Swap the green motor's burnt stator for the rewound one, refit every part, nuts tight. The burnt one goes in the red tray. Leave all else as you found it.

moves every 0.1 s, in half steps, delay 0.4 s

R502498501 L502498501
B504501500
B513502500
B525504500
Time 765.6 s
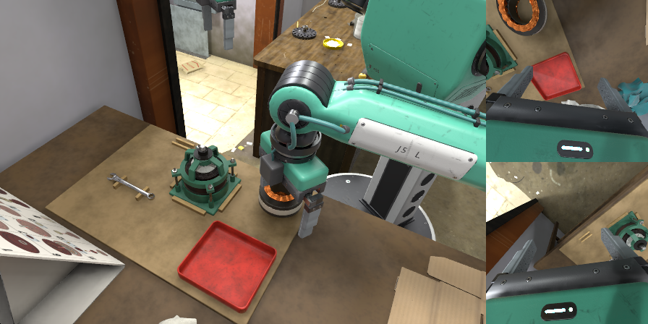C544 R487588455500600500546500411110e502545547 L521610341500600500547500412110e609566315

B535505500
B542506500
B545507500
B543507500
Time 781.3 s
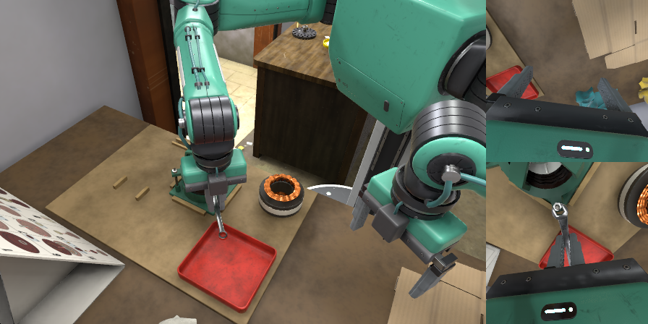C544 R490633359500600500597500523010e476571452 L555607316500600500547500412110e641571288

R518498510500456500500e501498498
R521498513500446500500e499496504
R523498515500444500500
R521498519500444500500
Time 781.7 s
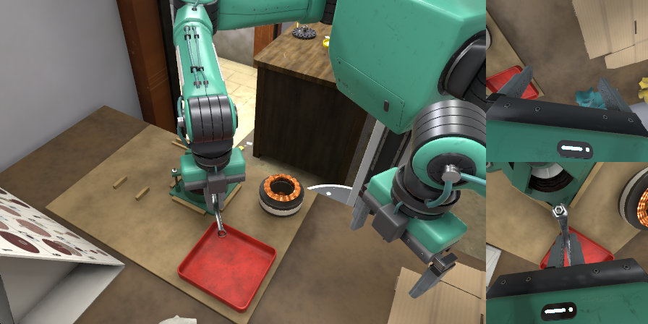C544 R490633360500600500597500523010e476571452 L555607316500600500547500412110e641571288

R518498518500450500500
R511498512500470500500
hold
R501498502
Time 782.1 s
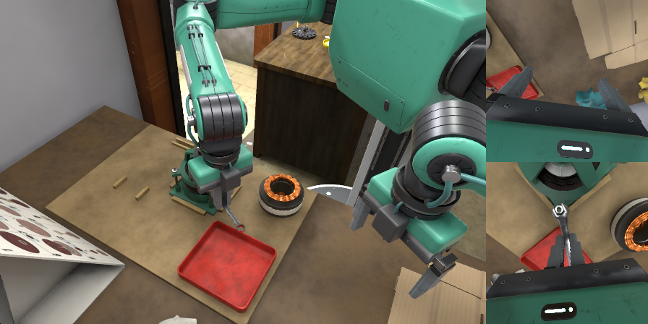C544 R494633362500600500580500561010e476570454 L555607316500600500547500412110e641571288

hold
R501496502
R507488498500502500500
R516480495500504500500
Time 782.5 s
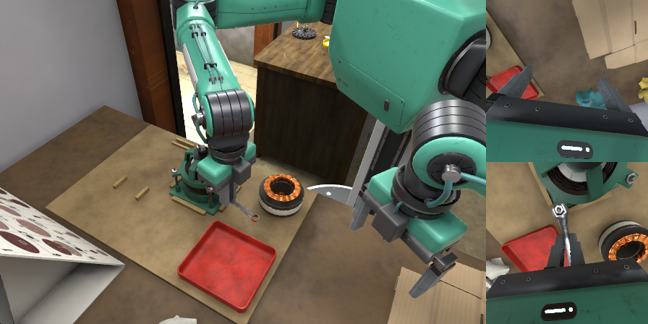C544 R496633364500600500567500574010e475571455 L555607316500600500547500412110e641571288

R534478498500494500500
R551482509500482500500e504490493
R564492538500472500500e494492513
R567502568500466500500e487494529
R555510588501464498500
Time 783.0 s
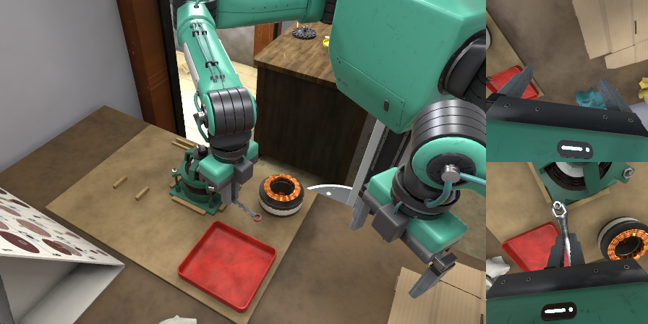C544 R498631363500600500568500574010e476569453 L555607316500600500547500412110e641571288

R539512593501464498500
R512508583501468498500
R490506566501474498500
R488502538500486500500
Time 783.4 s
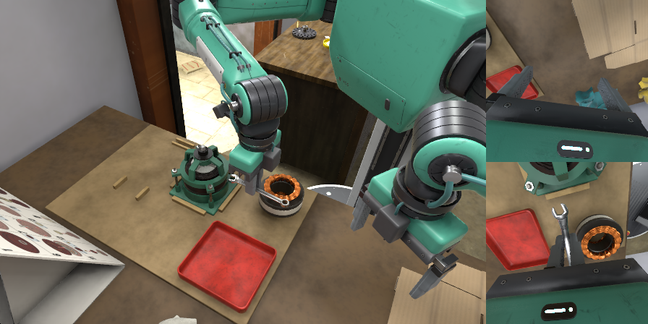C544 R512630372499600500549501587010e473568459 L555607316500600500547500412110e641571288

R496500513
hold
hold
hold
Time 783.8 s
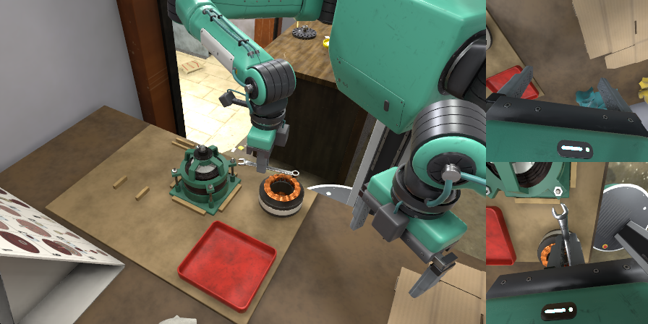C544 R514632387500600500530500595010e470569469 L555607316500600500547500412110e641571288

R497502503
R493504504500498500500
R491504503
R491502503
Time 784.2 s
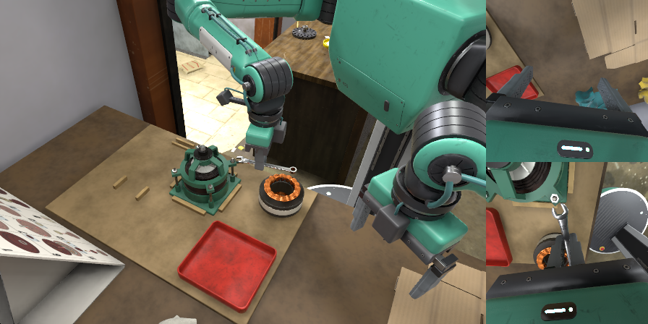C544 R514632388500600500529500596010e469569471 L555607316500600500547500412110e641571288

R489500503
R489498503
R493498502
hold
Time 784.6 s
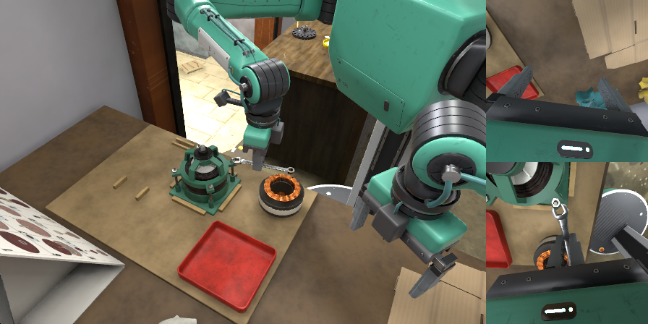C544 R512633389500600500528500596010e469570472 L555607316500600500547500412110e641571288

hold
R503498511500478500500
R504498520500456500500e495498515
R503498526500446500500e497494516
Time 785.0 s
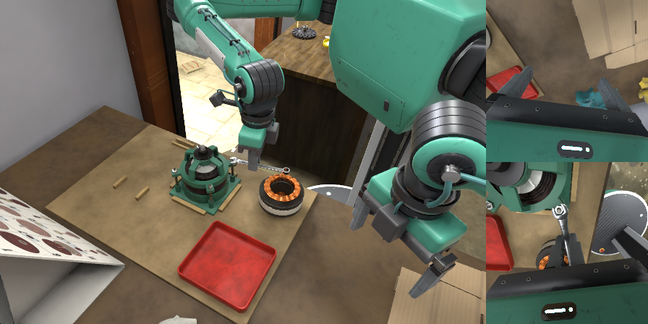C544 R510633389500600500528500596010e469570472 L555607316500600500547500412110e641571288

R500498527500442500500
R498498527500444500500
R497498524501450498500
R498498514500470500500
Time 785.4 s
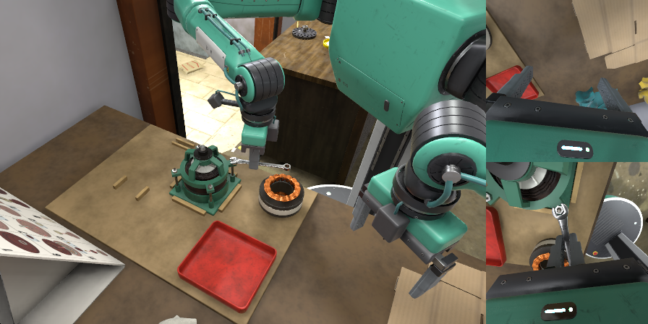C544 R510633391500600500508500600010e468570475 L555607316500600500547500412110e641571288

R500498506500490500500
hold
hold
R509490505500502500500
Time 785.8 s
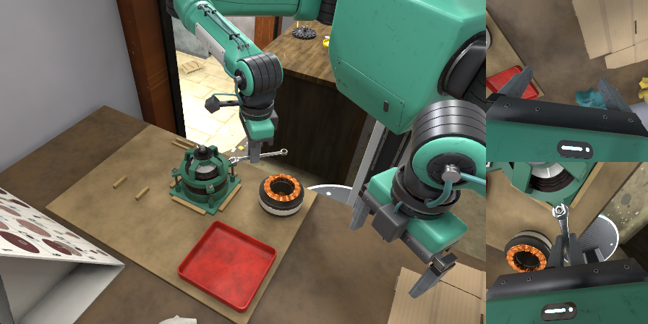C544 R510633396500600500472500596010e468570479 L555607316500600500547500412110e641571288

R515480513
R513478531500494500500
R503482551500484500500
R475492568500474500500e489494576
